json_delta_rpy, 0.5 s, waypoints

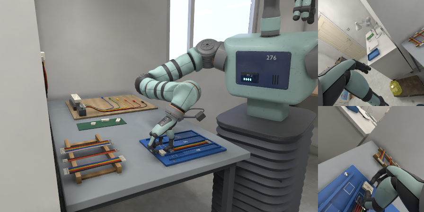R 499 -142 9, 0 0 -100, 93 -37 0, 10, tips 15 23 90, 15 54 91, 6 37 55. L 427 179 386, 0 0 -100, -100 0 0, 81, tips 13 10 103, 18 -89 104, 3 -90 105. Base. Camera 980 292 330, -71 -65 -25, -68 74 0

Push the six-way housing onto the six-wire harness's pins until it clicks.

{"right": {"position": {"x": 19.9, "y": -3.4, "z": 8.9}, "rotation": {"roll": -3.0, "pitch": -7.3, "yaw": 2.0}, "grip": 0.35, "thumb": {"thumb_x": -1.9, "thumb_y": -11.7, "thumb_z": -0.1}, "index": {"index_x": -2.0, "index_y": 14.0, "index_z": 0.0}, "middle": {"middle_x": 0.0, "middle_y": -0.2, "middle_z": 6.6}}, "left": {"position": {"x": -0.2, "y": -0.1, "z": 0.1}}}
